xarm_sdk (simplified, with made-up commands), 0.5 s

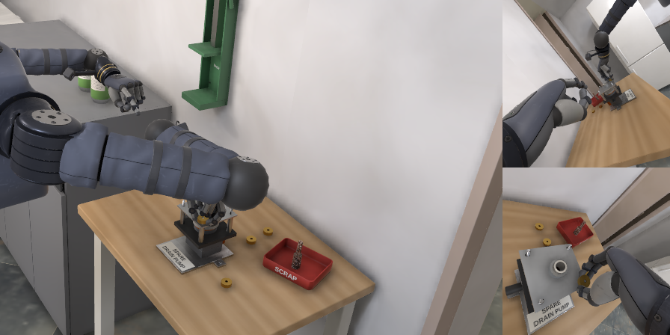R 455 -173 134, 0 1 -100, 63 -78 -1, 17, tips 15 31 124, 24 61 125, 6 64 124, -10 43 55, -22 42 51. L 501 222 200, 3 -64 -77, -3 77 -64, 0, tips 32 -78 95, 29 -109 121, 6 -40 64, -10 -38 59, -22 -37 55. Camera -303 -1082 958, 61 62 -50, 76 -64 12
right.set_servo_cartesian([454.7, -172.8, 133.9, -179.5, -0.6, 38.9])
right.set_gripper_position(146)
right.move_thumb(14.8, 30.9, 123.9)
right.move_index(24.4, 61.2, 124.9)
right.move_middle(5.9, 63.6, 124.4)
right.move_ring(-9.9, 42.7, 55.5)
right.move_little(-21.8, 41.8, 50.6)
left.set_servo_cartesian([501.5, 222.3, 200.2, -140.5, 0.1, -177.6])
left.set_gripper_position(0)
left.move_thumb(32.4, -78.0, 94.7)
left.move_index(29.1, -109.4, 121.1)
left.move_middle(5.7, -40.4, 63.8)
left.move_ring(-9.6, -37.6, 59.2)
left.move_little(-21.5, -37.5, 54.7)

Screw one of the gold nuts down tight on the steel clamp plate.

right.set_servo_cartesian([454.3, -173.6, 133.7, -180.2, 0.4, 9.6])
right.set_gripper_position(14)
right.move_thumb(17.5, 50.2, 117.6)
right.move_index(21.5, 52.7, 122.0)
right.move_middle(5.6, 54.8, 120.9)
right.move_ring(-10.0, 42.5, 56.0)
right.move_little(-21.1, 41.0, 51.2)
left.set_servo_cartesian([501.2, 222.2, 200.5, -140.4, 0.2, -177.6])
left.move_thumb(32.6, -78.7, 94.0)
left.move_index(29.0, -109.9, 121.9)
left.move_middle(5.7, -40.4, 63.7)
left.move_ring(-9.6, -37.7, 59.0)
left.move_little(-21.3, -37.5, 54.7)
